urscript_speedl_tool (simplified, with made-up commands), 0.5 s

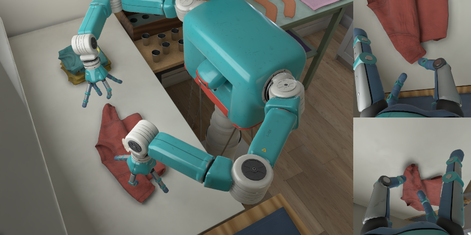R -276 934 837, 19 95 -26, 75 -31 -58, 36, tips 0 -25 123, 90 0 114, 0 25 123, -93 0 111. L -104 905 471, -9 100 -1, 54 6 84, 37, tips 0 25 123, 97 0 108, 0 -25 123, -92 0 112. Base. Camera 1799, 1 79 61, 100 -1 0

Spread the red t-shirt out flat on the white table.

right: speedl(in_tool([-0.023, 0.015, 0.003, 0.14, 0.15, -0.37]), a=5)
right: rq_move(181)
right: set_thumb([0.000, 0.000, 0.000])
right: set_index([0.000, 0.000, 0.000])
right: set_middle([0.000, 0.000, 0.000])
right: set_ring([-0.002, 0.000, -0.002])
left: speedl(in_tool([0.042, -0.010, -0.002, -0.04, -0.18, -1.64]), a=5)
left: rq_move(180)
left: set_thumb([0.000, 0.000, 0.000])
left: set_index([0.000, 0.000, 0.000])
left: set_middle([0.000, 0.000, 0.000])
left: set_ring([0.000, 0.000, 0.000])
set_base([0.000, 0.000, 0.000])
